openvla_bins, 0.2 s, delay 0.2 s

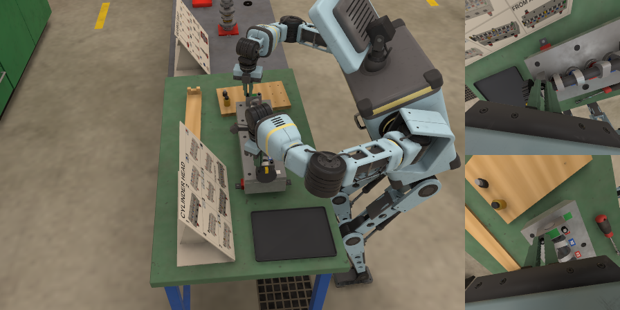R 65 -257 1707, 3 69 72, 97 14 -18, 9. L 90 23 1440, 3 69 72, 52 -63 57, 9. Base. Camera 1229, -4 -69 -72

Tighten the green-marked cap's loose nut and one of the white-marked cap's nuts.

128 128 128 128 128 128 0 129 128 127 128 128 128 0 128 128 128
